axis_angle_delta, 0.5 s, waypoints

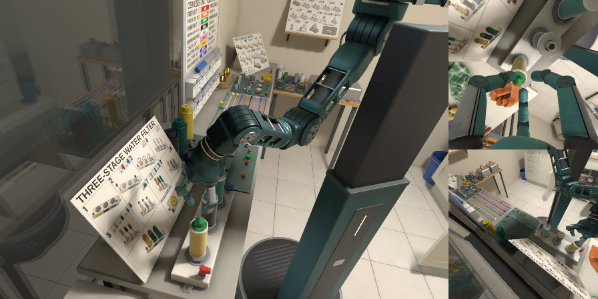R -107 531 205, -1 1 -100, -35 -94 0, 33, tips 0 -25 152, 21 12 152, -21 12 152. Base. Camera -564 664 697, 77 -30 -56, -31 -95 9

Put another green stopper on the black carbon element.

position: 18.1 -7.0 -0.3; rotation: -0.02 -0.02 -1.00 15.2; gripper: 3.6; thumb: 0.0 -0.1 0.0; index: 0.2 0.1 0.1; middle: -0.1 0.1 0.1
base: 0.0 0.0 0.0
